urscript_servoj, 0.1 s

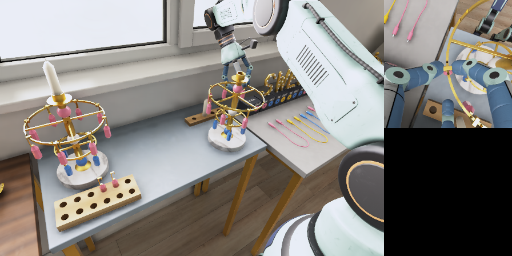R joints 16 54 49 -19 100 -94, 492 -231 212, -56 -21 -80, 8 95 -30, 42, tips 0 -14 146, 12 6 147, -51 30 147. Torso joints 270. Base. Camera -16 363 574, 63 -46 -62, -54 -84 7
servoj([0.2708, 0.9387, 0.8535, -0.3276, 1.7422, -1.6440])
rq_move(179)
set_thumb([0.000, -0.014, 0.146])
set_index([0.012, 0.006, 0.147])
set_middle([-0.051, 0.030, 0.147])
set_torso([0.270])
set_base([0.000, 0.000, 0.0000])

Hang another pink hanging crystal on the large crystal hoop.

servoj([0.2709, 0.9435, 0.8556, -0.3260, 1.7353, -1.6394])
rq_move(184)
set_thumb([0.000, -0.012, 0.145])
set_index([0.011, 0.004, 0.146])
